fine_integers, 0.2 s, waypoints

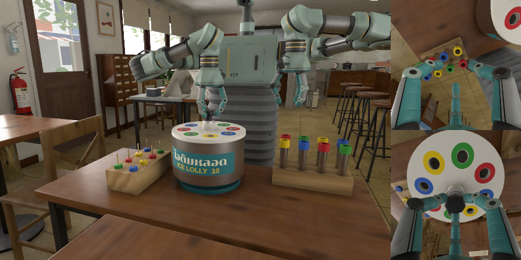R 441 -82 966, 0 0 -100, 74 67 0, 35, tips 0 -27 146, 21 12 146, -23 12 146. L 399 181 1009, 0 0 -100, 2 -100 0, 56, tips 0 36 146, 31 -18 147, -31 -18 146. Base. Camera 1276 107 1129, -93 -26 -25, -27 96 -1
44057,-8181,96648,12808,28664,-56,3543,0,-2670,14598,2101,1224,14558,-2311,1220,14603,39901,18072,100884,31411,310,-15,5591,0,3612,14643,3118,-1786,14665,-3097,-1798,14628,0,0,0

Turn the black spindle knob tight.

43982,-8111,96716,12886,28643,-62,1999,0,-1657,14239,1090,675,14101,-1170,470,14107,39903,18060,100913,31417,315,-13,5638,0,3645,14620,3135,-1805,14672,-3080,-1821,14636,-16,-15,-4
